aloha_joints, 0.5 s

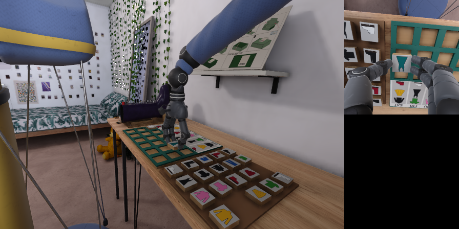R joints 74 54 -118 131 -63 -33 80, 422 -277 817, 1 0 -100, 16 99 0, 44, tips 0 -34 176, 15 33 177, -15 33 178. Torso joints 851. Camera -17 -719 1083, 66 71 -23, 74 -68 4
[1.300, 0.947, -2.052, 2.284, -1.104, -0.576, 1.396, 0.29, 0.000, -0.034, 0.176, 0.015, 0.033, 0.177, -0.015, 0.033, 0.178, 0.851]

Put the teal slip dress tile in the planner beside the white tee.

[1.299, 0.657, -2.013, 2.239, -1.205, -0.549, 1.695, 0.19, 0.000, -0.013, 0.170, 0.015, 0.016, 0.173, -0.015, 0.016, 0.174, 0.850]
